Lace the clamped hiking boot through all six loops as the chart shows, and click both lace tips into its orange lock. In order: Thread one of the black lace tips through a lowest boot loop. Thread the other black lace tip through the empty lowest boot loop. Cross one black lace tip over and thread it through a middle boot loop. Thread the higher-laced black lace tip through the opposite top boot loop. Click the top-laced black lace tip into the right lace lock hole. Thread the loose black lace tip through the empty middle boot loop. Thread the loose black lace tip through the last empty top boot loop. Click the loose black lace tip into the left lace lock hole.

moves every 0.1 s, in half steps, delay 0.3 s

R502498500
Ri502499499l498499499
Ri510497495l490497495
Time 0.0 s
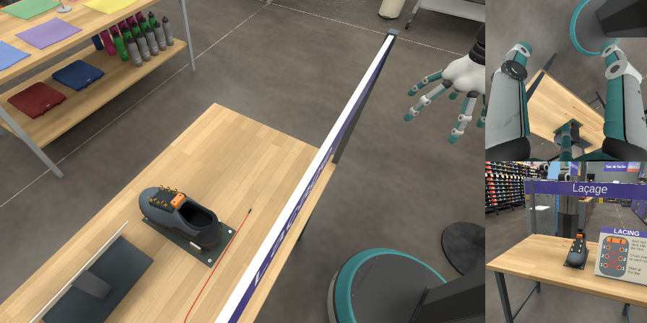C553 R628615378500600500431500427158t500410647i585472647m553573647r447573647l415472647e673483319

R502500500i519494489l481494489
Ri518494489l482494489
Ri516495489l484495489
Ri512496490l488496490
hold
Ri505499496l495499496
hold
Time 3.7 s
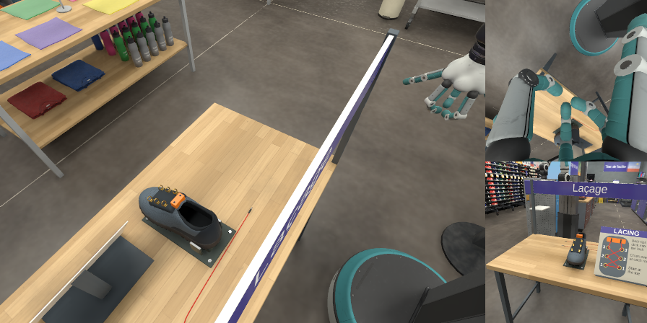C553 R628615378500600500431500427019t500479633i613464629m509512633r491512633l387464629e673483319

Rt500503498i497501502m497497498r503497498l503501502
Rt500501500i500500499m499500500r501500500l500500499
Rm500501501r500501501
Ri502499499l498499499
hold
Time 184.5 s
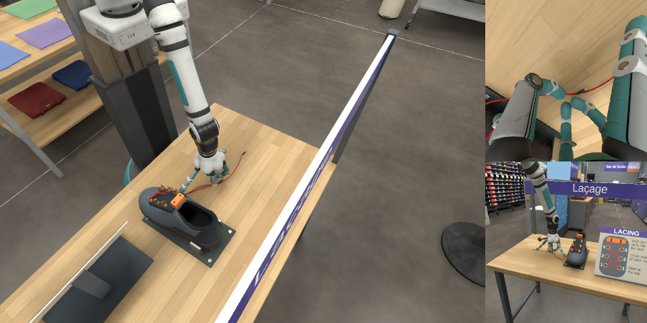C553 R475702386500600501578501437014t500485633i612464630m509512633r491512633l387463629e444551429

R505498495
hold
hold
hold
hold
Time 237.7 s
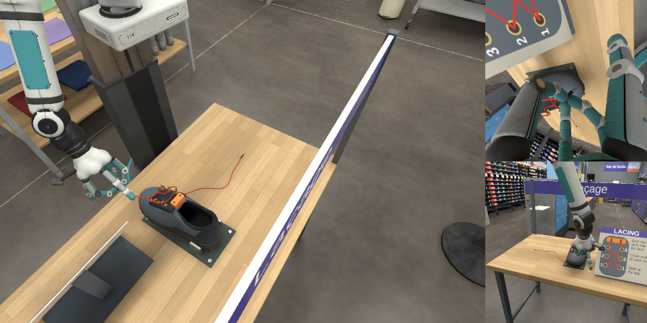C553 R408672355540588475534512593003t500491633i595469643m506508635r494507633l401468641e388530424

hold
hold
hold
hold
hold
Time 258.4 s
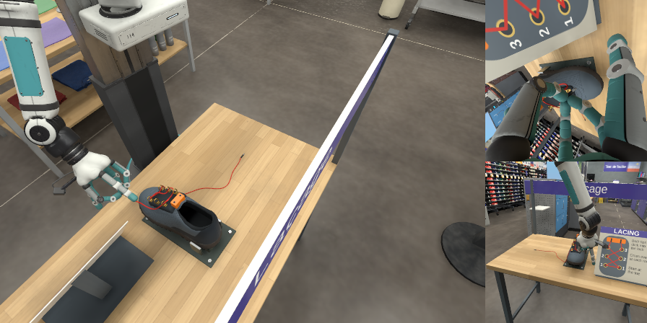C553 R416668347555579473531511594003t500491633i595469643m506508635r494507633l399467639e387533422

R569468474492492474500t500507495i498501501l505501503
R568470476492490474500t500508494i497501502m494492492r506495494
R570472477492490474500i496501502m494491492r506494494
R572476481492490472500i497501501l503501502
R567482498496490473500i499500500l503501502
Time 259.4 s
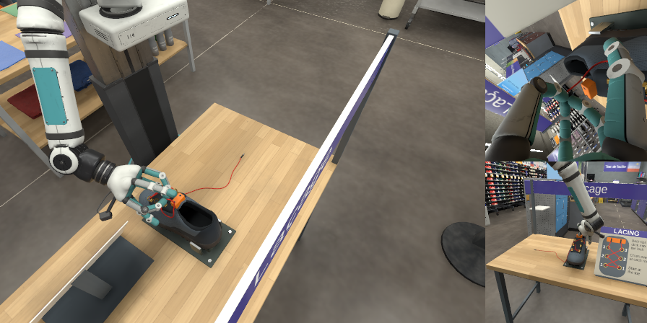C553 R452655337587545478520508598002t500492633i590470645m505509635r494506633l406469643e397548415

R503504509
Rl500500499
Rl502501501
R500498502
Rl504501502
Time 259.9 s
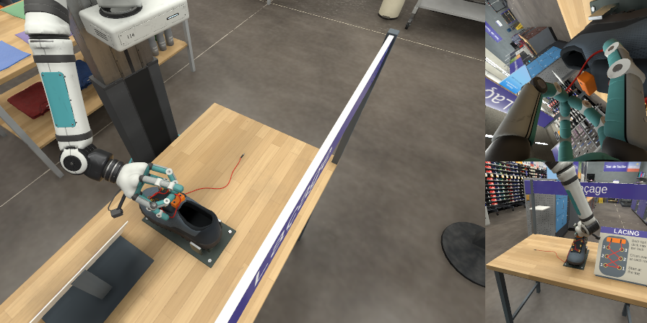C553 R456657341589540480519505598002t500492633i589471645m505509635r494506633l406469643e398549414

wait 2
R500498502
R498500500
R498504498
R498504498
R500504500
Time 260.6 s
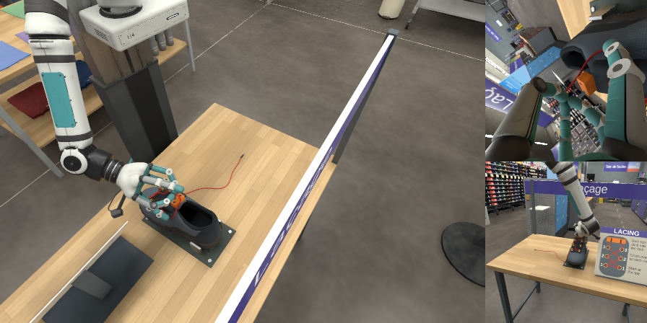C553 R456657341589540480519505598002t500492633i589471645m505509635r494506633l410471645e398549414

R500502502
hold
hold
hold
hold
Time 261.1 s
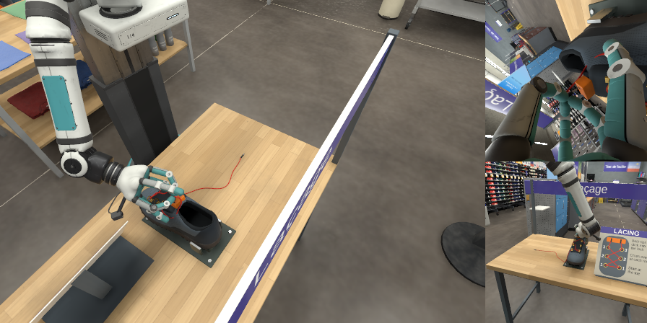C553 R456658340589540481519505598002t500492633i589471645m505509635r493506633l410471645e398551414

hold
R499500504
R499502504
R497504504
R498504502
hold
R499502504t500506495
Rr506496495
Rt500507494m495492492r506495494
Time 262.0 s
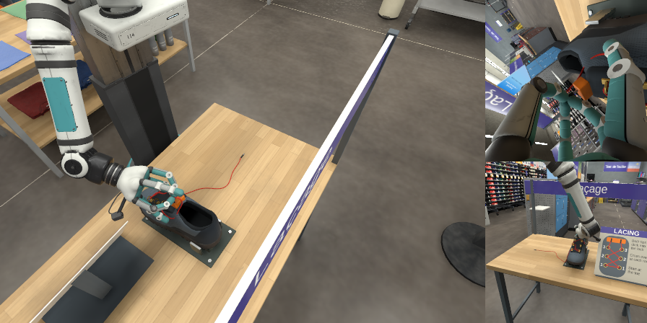C553 R456659340589540480519505598002t500492633i589471645m505508635r493506633l410471645e398552413

Rt500508494
hold
hold
hold
hold
R498502502
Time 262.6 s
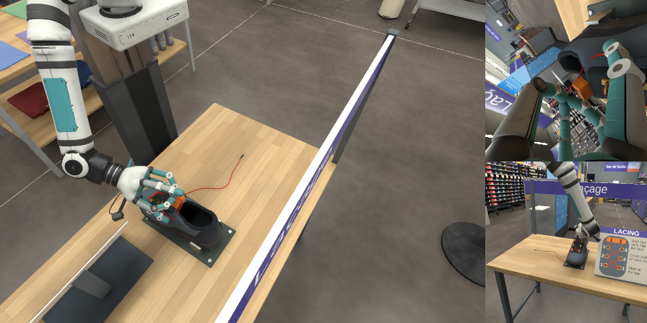C553 R456659340589540480519505598002t500492633i589471645m505508635r493506633l410471645e398552413

R500502502
R500500502
R500500502
R500500500
hold
hold
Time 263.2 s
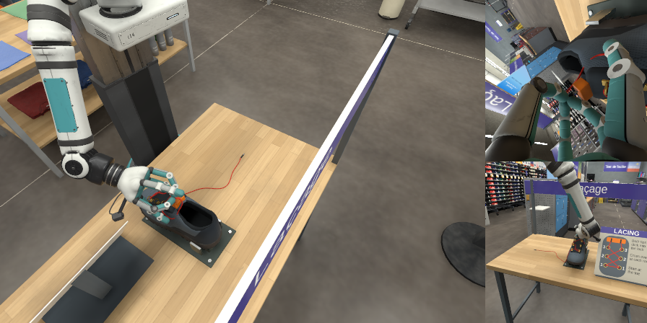C553 R456660340589540480519505598002t500492633i589471645m505508634r493506633l410471645e398552413

hold
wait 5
R498498502
R495498503
hold
R495498503
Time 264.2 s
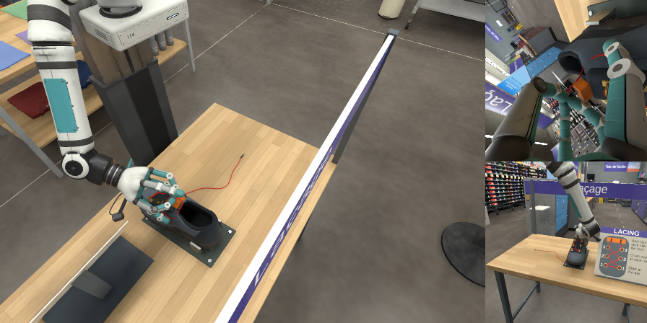C553 R456660340589540480519505598001t500492633i589471645m505508634r493506633l410471645e398553413

R495498503
R495498503
R495498503
hold
hold
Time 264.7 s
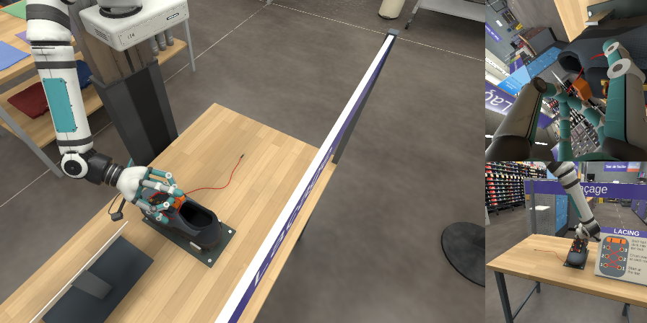C553 R455660340589540480519505598001t500492633i589471645m505508634r493506633l410471645e398552413

Rt500505495m496493494r505496496l501501500
hold
hold
R502494502
R504492501
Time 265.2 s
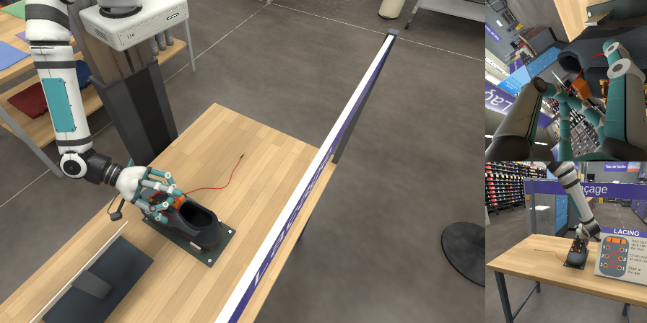C553 R455660340589540480519505598002t500492633i589471645m505508634r493506633l411471645e398552413

R506494499
R508498499
hold
R504498501
R502498502
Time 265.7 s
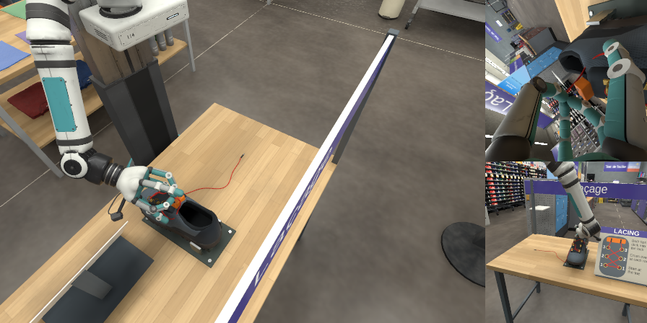C553 R456659340589540480519505598001t500492633i589471645m505508634r493506633l411471645e398552413

hold
hold
hold
hold
hold
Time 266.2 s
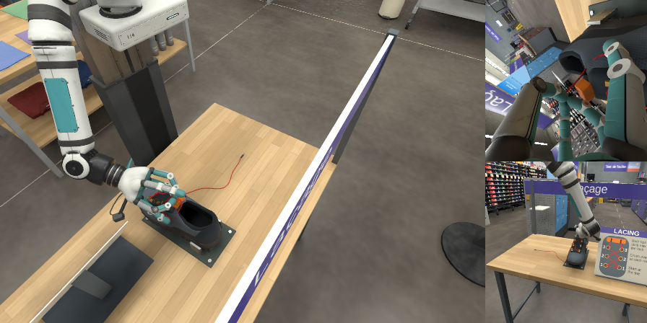C553 R457659340589540480519505598001t500492632i589471645m505507634r493506633l411471645e399552413

hold
hold
hold
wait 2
R501498504
R501498506
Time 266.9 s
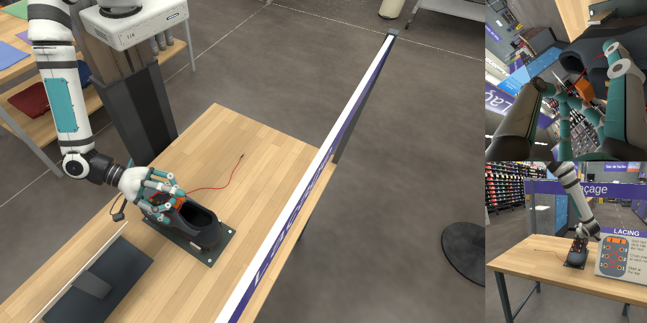C553 R457659340589540480519505598001t500492633i589471645m505507634r493506633l411471645e399552413

R501498506
R501498504
R501500504
hold
R499500504t500506496r506496496
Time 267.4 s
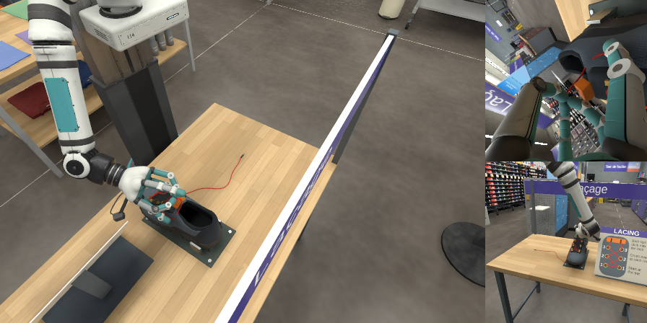C553 R457659340589540480519505598002t500492633i589471645m505508634r493506633l411471645e399552413

R499502504t500507495m495493494
Rt500508494m495492493r506495495
hold
hold
hold
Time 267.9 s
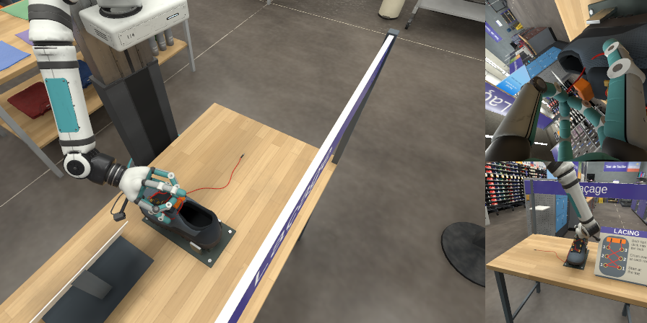C553 R457660340589540480519505598001t500492633i589471645m505507634r493505633l411471645e399552413

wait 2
R499500504
R497502504
hold
R497502504
R495502503
hold
R493502503
hold
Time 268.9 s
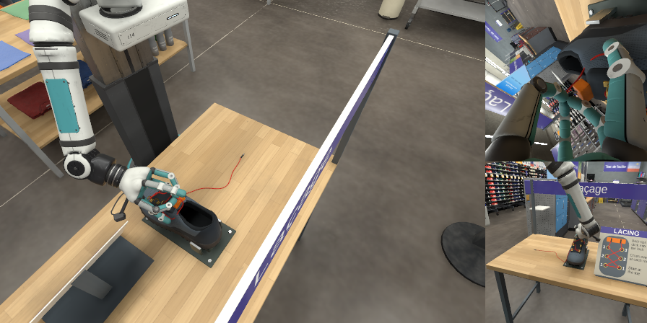C553 R457660340589540480519505598001t500492633i589471645m505507634r493505633l411471645e399553413

R493502505
R491502505
hold
hold
R495502503
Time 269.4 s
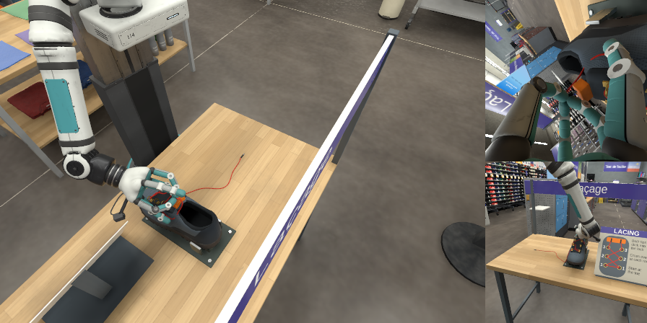C553 R457660340590540480519505598001t500492633i589471645m505507634r493505633l411471645e399553413

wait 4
R493502503
R491502503
R491502505
R491502505
R491502503
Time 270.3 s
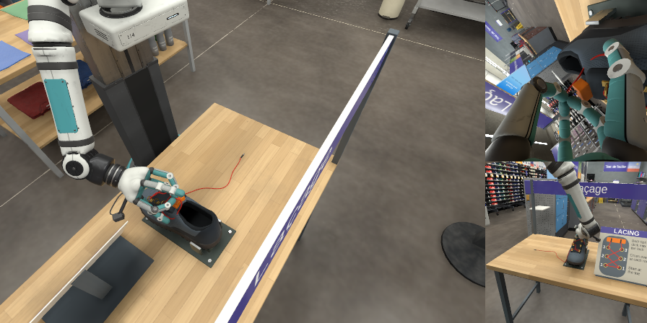C553 R456660340590540481519505598002t500492633i589471645m504508635r493505633l411471645e398553413

R491502503
hold
hold
hold
hold
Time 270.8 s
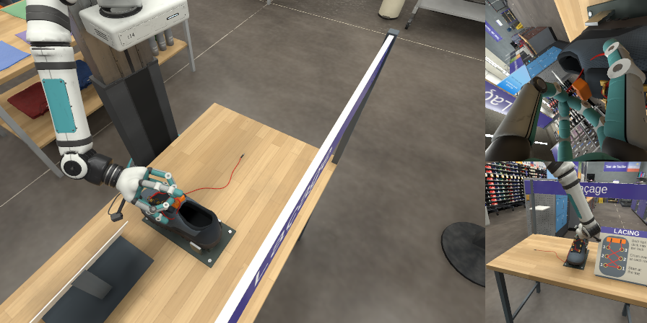C553 R455660340590540481519505598002t500492633i589471645m504508635r492505633l411471645e398553413

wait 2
R495504503t500510492m495490491r508494494
Rm494490490r508494493
R495506503
hold
R495508505m495489490
hold
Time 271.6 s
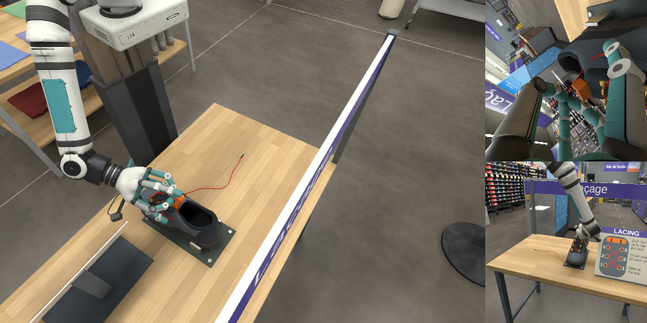C553 R455660340590540480519505598002t500492633i589471645m504508635r492505633l411471645e398553413

R497508506
R497508506
R499510506
R497510504
R497510504
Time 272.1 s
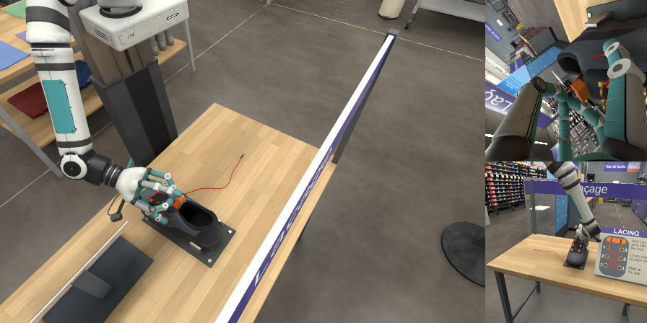C553 R455660340590540480519505598002t500492633i589471645m503508635r492505632l411471645e397553413

hold
R497512506
hold
R497514506
R497514506
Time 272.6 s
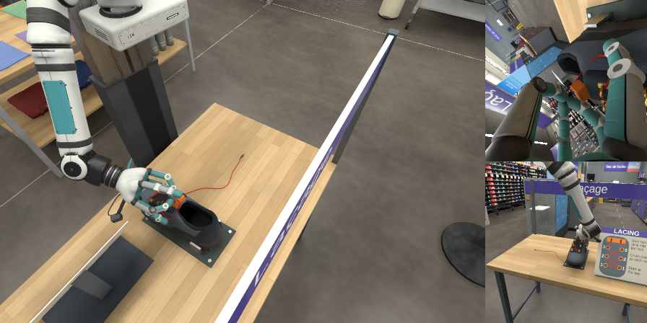C553 R455661340590540480519505598002t500492633i589471645m503508635r492504632l411471645e397554413

hold
hold
hold
hold
R497504506m497490491r510495494
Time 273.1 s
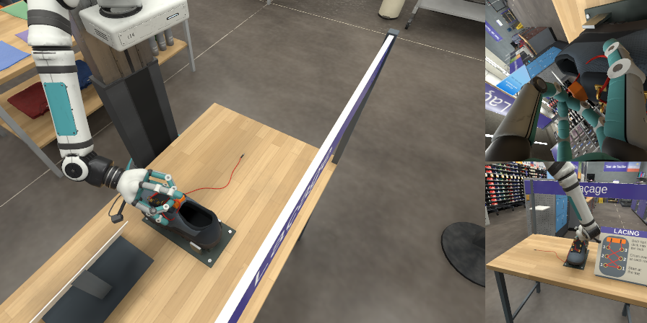C553 R455662340590540480519505598002t500491633i589471645m502508634r491504632l411471645e397555413

R497502506t500509493m497491492r509496495
R497500504
R499496504t500508493
Rm498492493r508497496
R499494504t500508494
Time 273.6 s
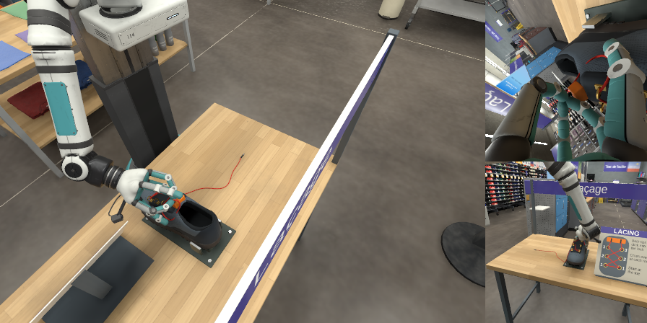C553 R455662340590540480519505598002t500491633i589471645m502508635r491504632l411471645e397555413

R497492504t500506495m498493494r507498497
R500490502
R500492502t500505496m497493494
hold
hold
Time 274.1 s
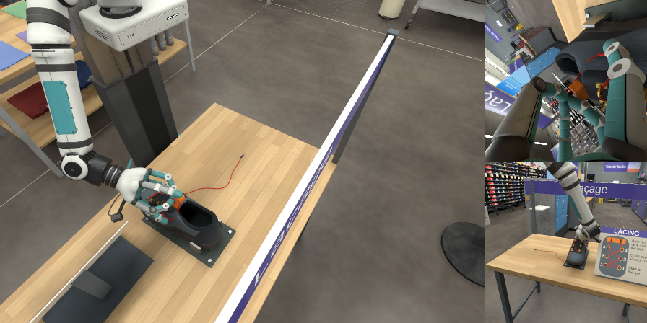C553 R455661340589540480519505598002t500492633i589471645m505509635r493505633l411471645e397554413

Rt500506495
Rm495492493r505496496
Rt500507495m495491492
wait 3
R500494502
hold
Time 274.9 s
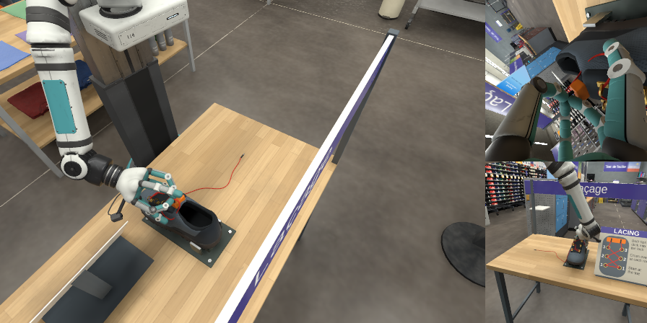C553 R455661340589540481519505598002t500492633i589471645m506509636r494505633l411471645e398553413

R500492502
hold
hold
hold
hold
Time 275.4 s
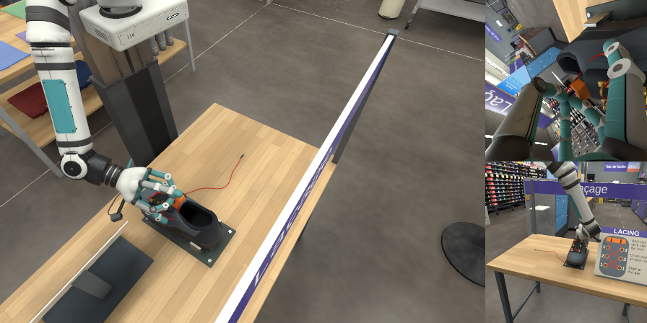C553 R455660340589540480519505598001t500492633i589471645m506509636r495505632l411471645e398553413

hold
R497498504
R499500504
R499502504
R499504504t500505496m495493493r504498497
R499506504m495492493r504497497
R499508504t500506496
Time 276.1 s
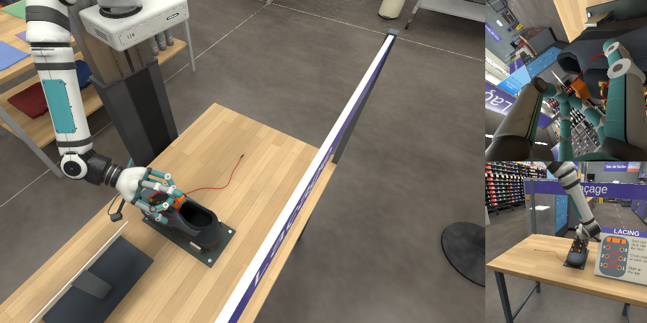C553 R455660340590540480519505598001t500492633i589471645m506509636r495505632l411471645e398553413

Rt500506495m495491493r505496496
Rt500507495
hold
hold
R499504504t500505495i502499499m496492493r505497496l497499499
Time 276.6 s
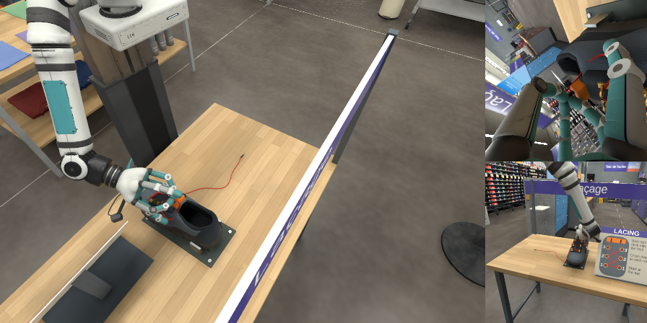C553 R455661340590540480519505598001t500492633i589471645m505509635r494505633l411471645e398554413

R499502504t500500497i510496495m499497495r502501498l488496494
R499500504t500495499i519493488m503502497r499506499l484494490
R497496504t500493500m504504498r498508500l483494489
Rt500493501i512496491m503503498r497508501l486495490
R499494504t500496501i509498493r498505502l490497492
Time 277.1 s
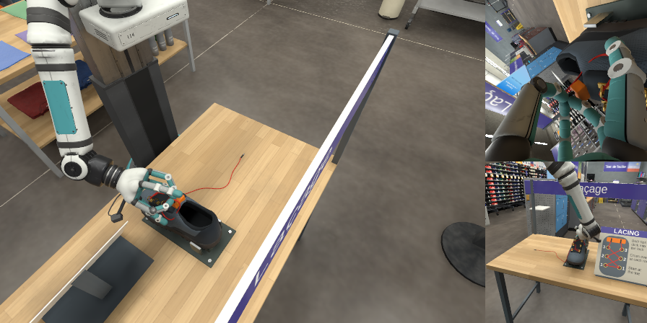C553 R455661340590540480519505598002t500492632i594469643m505509635r494505632l405469642e398554413

Rr499501501
hold
hold
R493494503
R487492504
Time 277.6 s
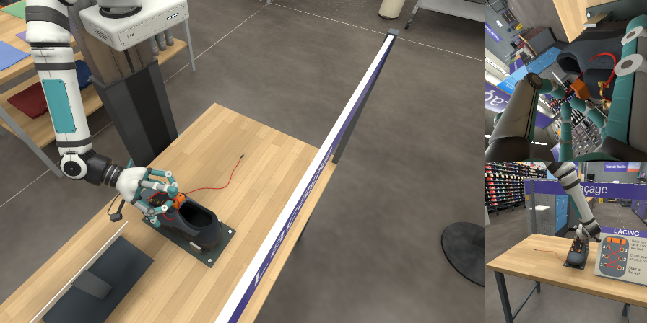C553 R455660340589540480519505598014t500485633i613464629m508512632r491513633l388464630e398553413

R479486507
R474482508
R469476507
R467472507
R469464507
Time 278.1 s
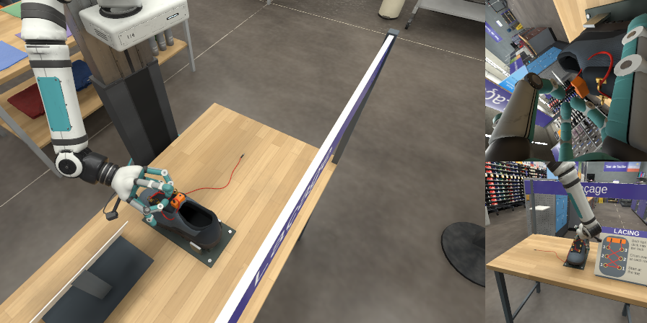C553 R452658341589540480519505598014t500485633i613464629m509512632r491512633l387463629e396552413

R470464508
R477472506
R485482506
hold
hold
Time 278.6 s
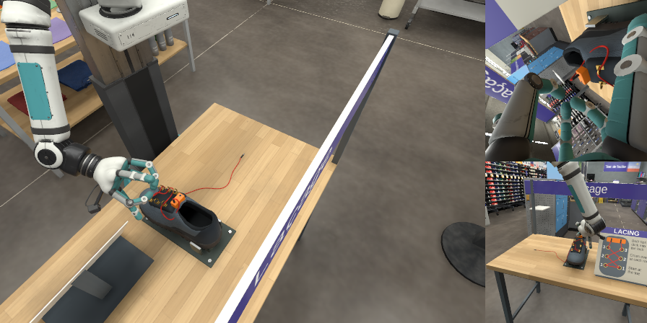C553 R443651342589540480519505598014t500485633i613464629m509512632r491512633l387463629e391545416

hold
R499492508495496503500
R498488514491494505500
R496480524486488510500
R495474534481482515500
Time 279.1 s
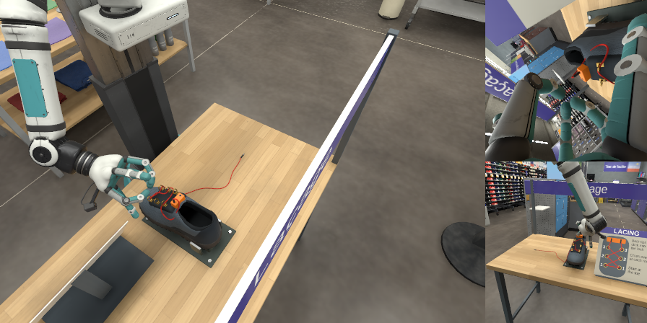C553 R442649342589540481519505598014t500485633i613464629m509512632r491512633l387463629e390544417

R493464543473474520500
R496462554468468525500
R507468562463460529500
R520478566461452528500
R532494566461446526500
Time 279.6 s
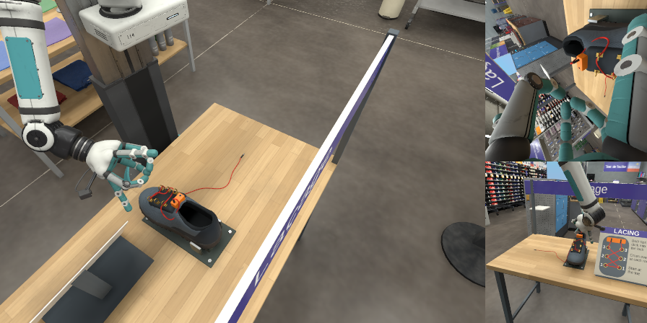C553 R441643350586549487501525597014t500485633i613464629m509512632r491512633l387463629e391535421

R543506563462442524500
R547512560464440523500
R549514560464440521500
R548514558467438517500
R546516558467436515500
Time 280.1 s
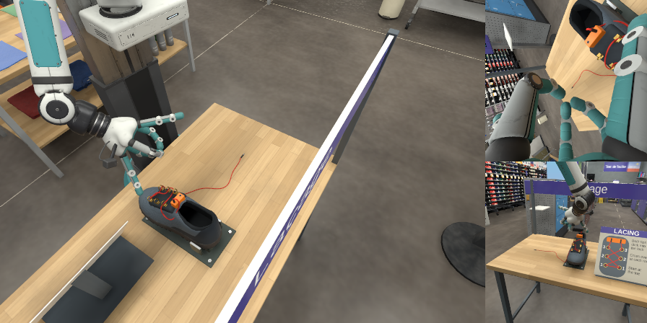C553 R447641366575566502455549575014t500485633i613464629m509512632r491512633l387463629e398522430

R544518553467436515500
R547522550470436513500
R547528546470436511500
R546532544472436510500
R544536539472434508500
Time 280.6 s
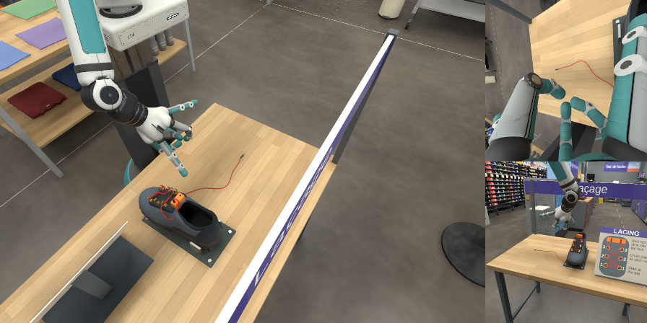C553 R460647382555581518417554512014t500485633i613464629m509512632r491512633l387463629e409518434

R547538538473434506500
R547538538475434506500
R545536537475432504500
R545536535477432505500
R543538537477432505500
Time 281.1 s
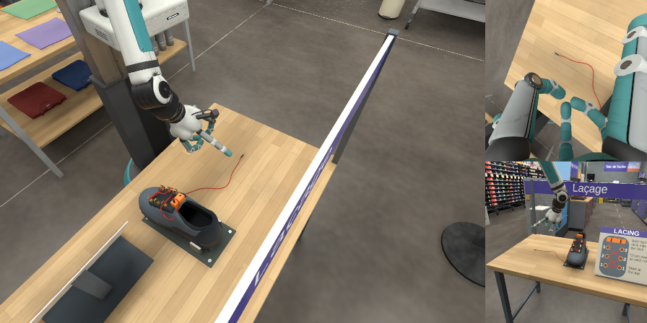C553 R473657393535591524426542448014t500485633i613464629m509512632r491512633l387463629e423520436

R545538537479432503500
R543538537480432501500
R543538535480430501500
R541540535482430501500
R540544531484430501500
